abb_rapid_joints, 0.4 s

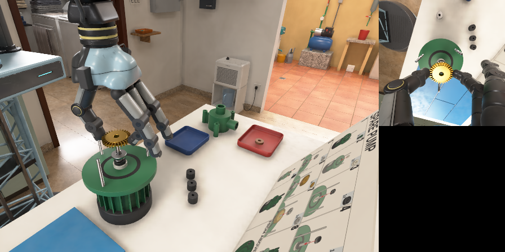R joints 38 25 36 117 -20 43 2, 623 -81 207, 2 1 -100, 99 13 2, 51, tips 0 -40 176, 30 99 175, 0 35 178, -30 95 177. Torso joints 565. Base. Camera 897 -412 467, -29 81 -51, 94 35 3
MoveAbsJ [38.1,25.0,35.8,116.5,-20.2,43.3,2.4], vmax, fine, tool0;
g_MoveTo 51.5;
Set_thumb [0.0,-39.7,175.8];
Set_index [30.3,98.5,175.2];
Set_middle [0.0,35.0,178.0];
Set_ring [-30.3,94.5,176.6];
Set_torso [565.2];
Set_base [0.0,0.0,0.0];

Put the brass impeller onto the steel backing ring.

MoveAbsJ [37.0,26.3,34.6,117.2,-21.4,41.4,3.4], vmax, fine, tool0;
g_MoveTo 36.9;
Set_thumb [0.0,-29.5,173.8];
Set_index [30.3,98.9,175.0];
Set_middle [0.0,20.1,174.8];
Set_ring [-30.3,94.1,176.8];
Set_base [0.0,-0.1,0.0];
